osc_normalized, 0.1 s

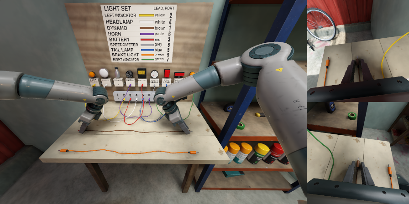R 560 -191 17, -2 -57 -82, -100 4 0, 23. L 570 395 17, 0 57 -82, 100 0 0, 23. Base. Camera 146 1 449, 86 -1 -51, -1 -100 0

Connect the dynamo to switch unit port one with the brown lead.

[0.000, 0.000, 0.000, 0.000, 0.000, 0.000, 0.91, 0.000, 0.000, 0.000, 0.000, 0.000, 0.000, 0.92, 0.000, 0.000, 0.000]
